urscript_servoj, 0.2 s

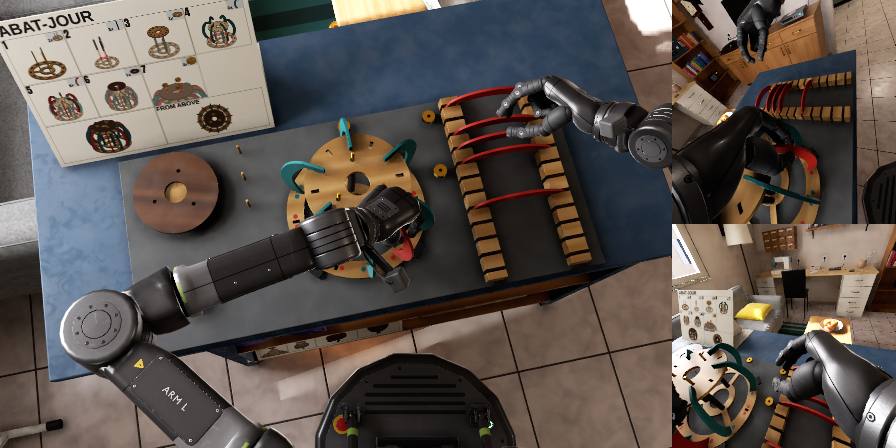R joints 84 46 -88 91 102 -29 34, 562 -78 239, -10 69 -71, 97 24 10, 17, tips 15 31 124, 23 63 126, 7 62 125, -10 40 66, -22 39 60. L joints 78 55 -87 124 66 -46 36, 400 88 162, -7 -19 -98, -75 66 -8, 7, tips 15 -34 124, 24 -55 125, 7 -57 125, -10 -43 56, -22 -42 51. Torso joints 324. Base. Camera 138 190 1165, 27 1 -96, 0 -100 -1
servoj([1.4709, 0.8101, -1.5407, 1.5904, 1.7866, -0.5055, 0.5894]) # right
rq_move(211) # right
set_thumb([0.015, 0.031, 0.124]) # right
set_index([0.023, 0.063, 0.126]) # right
set_middle([0.007, 0.062, 0.125]) # right
set_ring([-0.010, 0.040, 0.066]) # right
set_little([-0.022, 0.039, 0.060]) # right
servoj([1.3618, 0.9607, -1.5238, 2.1579, 1.1464, -0.8066, 0.6300]) # left
rq_move(238) # left
set_thumb([0.015, -0.034, 0.124]) # left
set_index([0.024, -0.055, 0.125]) # left
set_middle([0.007, -0.057, 0.125]) # left
set_ring([-0.010, -0.043, 0.056]) # left
set_little([-0.022, -0.042, 0.051]) # left
set_torso([0.324])
set_base([0.000, 0.000, 0.0000])

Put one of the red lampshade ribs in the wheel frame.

rq_move(210) # right
set_thumb([0.015, 0.030, 0.124]) # right
set_index([0.023, 0.063, 0.125]) # right
set_middle([0.007, 0.063, 0.125]) # right
set_little([-0.021, 0.039, 0.060]) # right
rq_move(206) # left
set_thumb([0.015, -0.029, 0.124]) # left
set_index([0.024, -0.063, 0.125]) # left
set_middle([0.007, -0.063, 0.125]) # left
set_ring([-0.010, -0.042, 0.060]) # left
set_little([-0.022, -0.040, 0.054]) # left
set_base([0.000, 0.000, -0.0004])
